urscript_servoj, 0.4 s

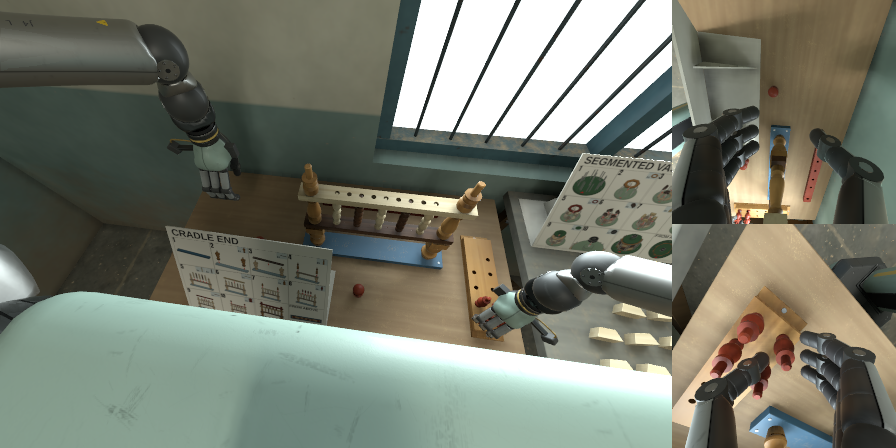R joints 74 75 -122 113 -47 -17 -14, 306 -392 802, -5 5 -100, -71 70 7, 35, tips 0 -26 144, 23 27 146, 0 26 146, -23 27 146. L joints 116 53 -129 107 -68 10 -38, 500 330 1022, 0 -1 -100, 100 1 0, 59, tips 0 39 145, 23 -36 147, 0 -37 146, -23 -37 147. Torso joints 833. Base. Head 8 60. Camera 120 8 1542, 49 7 -87, 14 -99 0
servoj([1.2976, 1.3143, -2.1329, 1.9791, -0.8202, -0.2962, -0.2457]) # right
rq_move(184) # right
set_thumb([0.000, -0.026, 0.144]) # right
set_index([0.023, 0.027, 0.146]) # right
set_middle([0.000, 0.026, 0.146]) # right
set_ring([-0.023, 0.027, 0.146]) # right
servoj([2.0241, 0.9174, -2.2553, 1.8745, -1.1864, 0.1674, -0.6682]) # left
rq_move(137) # left
set_thumb([0.000, 0.039, 0.145]) # left
set_index([0.023, -0.036, 0.147]) # left
set_middle([0.000, -0.037, 0.146]) # left
set_ring([-0.023, -0.037, 0.147]) # left
set_torso([0.833])
set_base([0.000, 0.000, 0.0000])
set_head([0.1356, 1.0485])

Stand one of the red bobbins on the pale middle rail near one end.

servoj([1.2980, 1.3154, -2.1331, 1.9800, -0.8196, -0.2964, -0.2463]) # right
rq_move(214) # right
set_thumb([0.000, -0.019, 0.145]) # right
set_index([0.023, 0.018, 0.146]) # right
set_middle([0.000, 0.019, 0.146]) # right
set_ring([-0.023, 0.018, 0.146]) # right
set_index([0.023, -0.037, 0.147]) # left
set_ring([-0.023, -0.036, 0.147]) # left
set_base([0.000, 0.000, 0.0001])
